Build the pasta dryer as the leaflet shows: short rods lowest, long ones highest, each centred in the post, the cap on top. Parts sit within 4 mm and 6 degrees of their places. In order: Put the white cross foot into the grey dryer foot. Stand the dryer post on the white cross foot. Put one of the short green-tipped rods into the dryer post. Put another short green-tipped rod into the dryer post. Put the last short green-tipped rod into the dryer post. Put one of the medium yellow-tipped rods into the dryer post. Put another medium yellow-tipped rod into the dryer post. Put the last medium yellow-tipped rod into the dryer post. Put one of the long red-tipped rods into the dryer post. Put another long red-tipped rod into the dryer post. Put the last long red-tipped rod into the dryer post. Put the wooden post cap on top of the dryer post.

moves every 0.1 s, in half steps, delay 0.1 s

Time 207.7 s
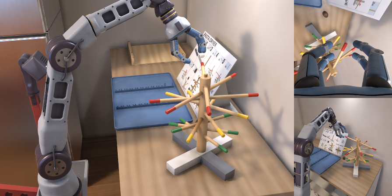C529 R537605515552583479583457535050t518467647i518533647m482533646r482467647e425591493

R514596567476454518500
R515612537474452516500
R513618503475452513500
R515618474476454509500
R514614454478456505500
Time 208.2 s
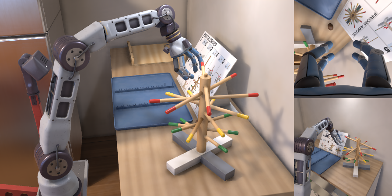C529 R540632530547586480563483575050t518467647i518533647m482533646r482467647e429592498

R514610444481456502500
R514600447486464501500
R513588456489474499500
R511566473493484501500
R510542487497494500500
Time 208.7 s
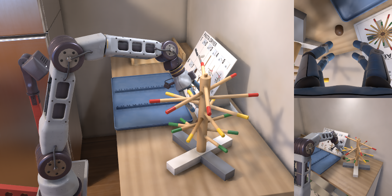C529 R544660517551584484533498594050t518467647i518533647m482533646r482467647e427591492

R506522495
R502508499500500500500
hold
hold
R507508499t500501500i500499500m500499500r500501500
